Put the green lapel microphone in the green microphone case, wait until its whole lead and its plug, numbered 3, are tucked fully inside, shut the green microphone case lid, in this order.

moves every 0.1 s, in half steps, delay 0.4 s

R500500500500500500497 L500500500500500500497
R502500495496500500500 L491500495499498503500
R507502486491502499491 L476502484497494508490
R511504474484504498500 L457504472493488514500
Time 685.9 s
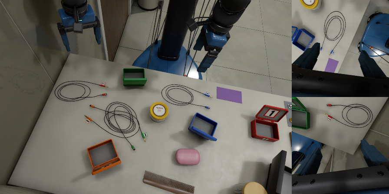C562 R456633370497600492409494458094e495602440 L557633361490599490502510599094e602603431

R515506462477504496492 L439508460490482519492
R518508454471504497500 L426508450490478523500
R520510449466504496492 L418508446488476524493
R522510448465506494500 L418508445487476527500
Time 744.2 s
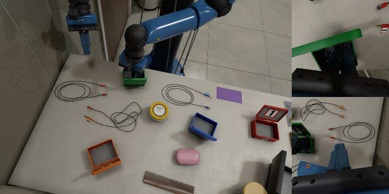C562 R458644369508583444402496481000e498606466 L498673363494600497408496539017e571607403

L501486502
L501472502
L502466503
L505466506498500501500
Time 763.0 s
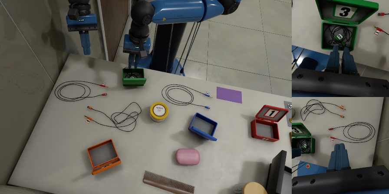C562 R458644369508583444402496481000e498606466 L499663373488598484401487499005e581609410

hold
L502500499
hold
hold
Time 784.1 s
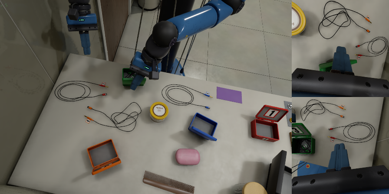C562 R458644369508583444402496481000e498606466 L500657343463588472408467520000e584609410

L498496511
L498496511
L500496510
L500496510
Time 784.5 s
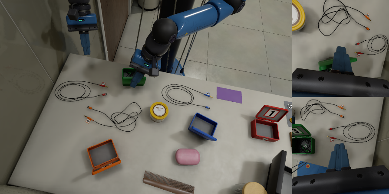C562 R458644369508583444402496481000e498606466 L500656346463588472408467520000e585609411

L500496510
L500498507
hold
hold
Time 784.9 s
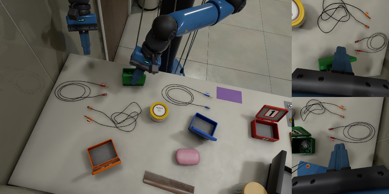C562 R458644369508583444402496481000e498606466 L500655348463588472408467519000e586609412

L500500507
L499500516
L500498520
L498498521
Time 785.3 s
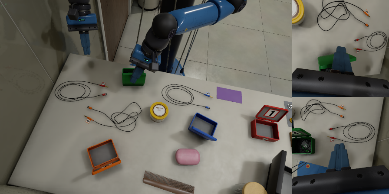C562 R458644369508583444402496481000e498606466 L500655349463588472408467520000e587609412

L498500521
L498504524
L499506526
L499506526
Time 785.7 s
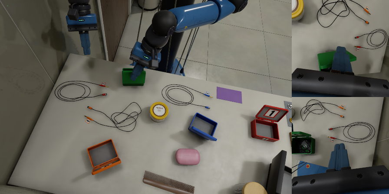C562 R458644369508583444402496481000e498606466 L500655353463588472408467520000e588609413

L498506528
L498508531
L498514531
L498518528
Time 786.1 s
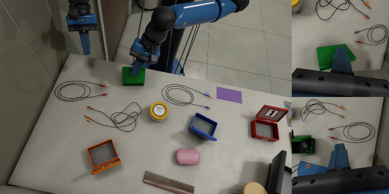C562 R458644369508583444402496481000e498606466 L499656359463588472408467519000e591609414

L499524523
L500526517
L499526513
L500524510
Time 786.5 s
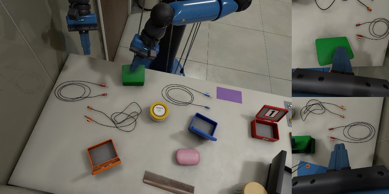C562 R458644369508583444402496481000e498606466 L499658365463588472408467519000e593609415

L499522506
L500518503
L500510503
L501508502
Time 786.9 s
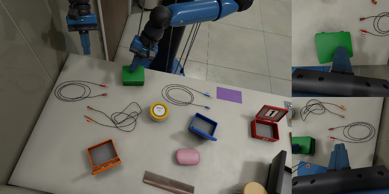C562 R458644369508583444402496481000e498606466 L499664368463588472408467519000e594609416

hold
hold
L501490502
L502474499
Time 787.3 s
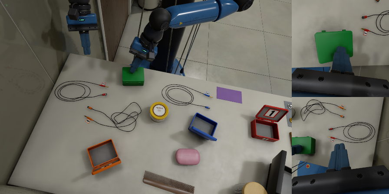C562 R458644369508583444402496481000e498606466 L499666369462588472408467520000e594608416

L501456494
L503448488500500500514
L509452464494502499508
L514460441489506498512
L516466424486506498500
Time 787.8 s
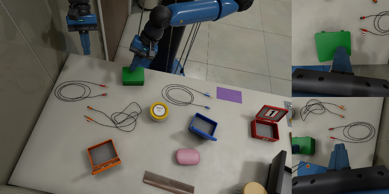C562 R457644369508583444402496481000e498606466 L499662368463588472408467519000e595609416

L519470417486506498517
L518472420486506498500
L517474425486506498503
L512478442489504498500
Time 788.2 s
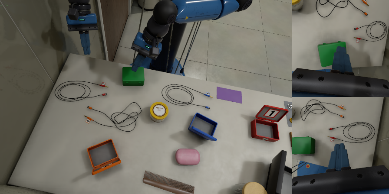C562 R458644369508583444402496481000e498606466 L501652359462587468408469524005e593609416

L508484460492502499500
L505492479
hold
hold
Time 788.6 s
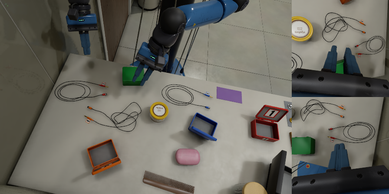C562 R458644369508583444402496481000e498606466 L505646342462584462409473531020e589609414

hold
L500510497504488499500
L501520494513476498500
L502528493520466497500
L502536493525456497500
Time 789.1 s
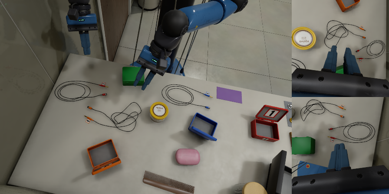C562 R458644369508583444402496481000e498606466 L506645338462583460409474532020e588609413

L502540493528452494500
L501538492528452494500
L501538494526452496500
L502540496528452494500
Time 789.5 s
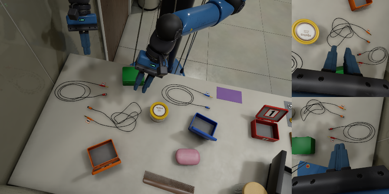C562 R458644369508583444402496481000e498606466 L506650337471588463404473510020e585609410

L501538494528452494500
L501536494526452496500
L500534497525454497500
L500532497525460497500
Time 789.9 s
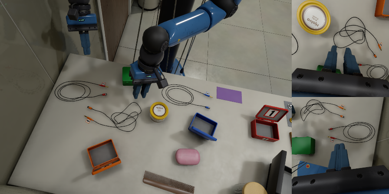C562 R457644369508583444402496481000e498606466 L506659335487596475407479469020e576607403

L499528498516474498500
L499526498507486500500
L500526500
L500526500
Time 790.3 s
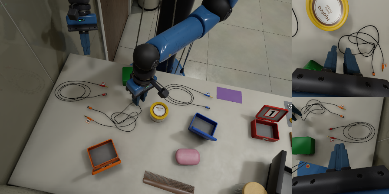C562 R457644369508583444402496481000e498606466 L506668334497600492425492435020e568605394

L500526500
L500524500
L500514500
hold
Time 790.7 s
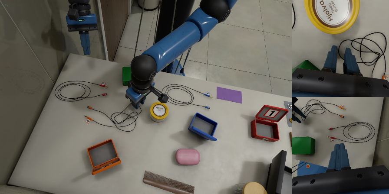C562 R458644369508583444402496481000e498606466 L506674334498600498431497427020e564603390

hold
hold
L500504500500500500495
hold
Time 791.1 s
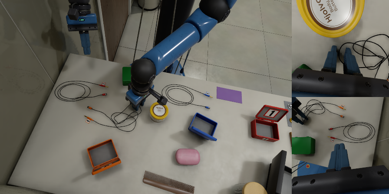C562 R458644369508583444402496481000e498606466 L506677334498600497431497427020e564602390

hold
hold
L498504497498500501495
hold
L498504497500500500497
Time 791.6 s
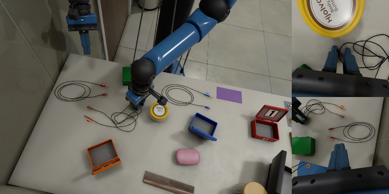C562 R458644369508583444402496481000e498606466 L507677334498600498431497427016e564602389

hold
L498504497498500501497
hold
hold
